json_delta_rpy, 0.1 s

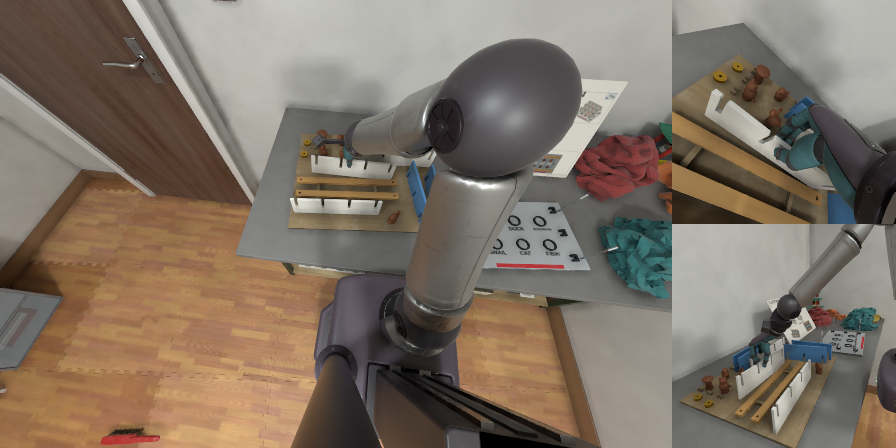R 523 192 94, 1 0 -100, 99 12 1, 3, tips 15 36 124, 24 55 125, 6 54 126, -10 43 56, -22 42 51. Base. Camera 4 163 671, 44 6 -90, 14 -99 0

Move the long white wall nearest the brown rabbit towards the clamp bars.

{"arm": {"position": {"x": -0.1, "y": -0.7, "z": -1.0}, "rotation": {"roll": -1.0, "pitch": -0.1, "yaw": 0.5}, "grip": 0.00}}
